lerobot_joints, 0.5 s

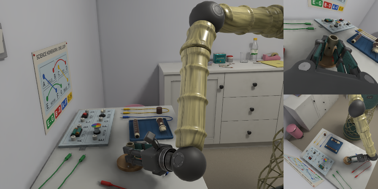R joints 98 -8 33 69 76 99 147, 879 -80 49, 34 -90 -28, -94 -35 -1, 29. Torso joints 591. Camera 1090 574 465, -34 -89 -30, -93 36 -3
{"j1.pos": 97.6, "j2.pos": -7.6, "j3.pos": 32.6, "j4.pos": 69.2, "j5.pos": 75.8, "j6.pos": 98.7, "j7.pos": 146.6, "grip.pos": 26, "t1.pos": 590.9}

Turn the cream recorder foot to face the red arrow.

{"j1.pos": 100.3, "j2.pos": -6.7, "j3.pos": 31.2, "j4.pos": 76.6, "j5.pos": 70.1, "j6.pos": 93.9, "j7.pos": 148.2, "grip.pos": 22, "t1.pos": 590.9}
